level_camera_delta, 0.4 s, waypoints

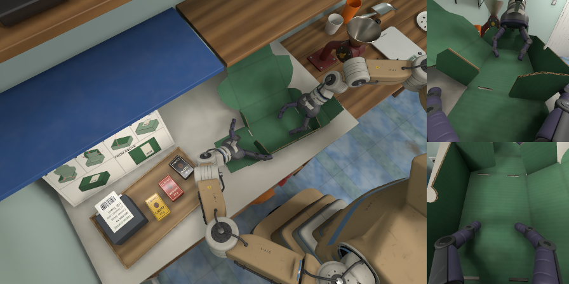R 289 1006 489, -55 78 -29, -47 -1 88, 62, tips 0 -39 146, 0 39 147. L 157 1001 431, 75 33 57, 63 -9 -77, 126, tips 0 102 126, 0 -102 129. Base. Camera 1874, 0 93 38, 100 0 0

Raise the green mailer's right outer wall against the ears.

R501511499500500498502t500500500i500502501 L509502513499516500500t500499501i500500499 B500500500
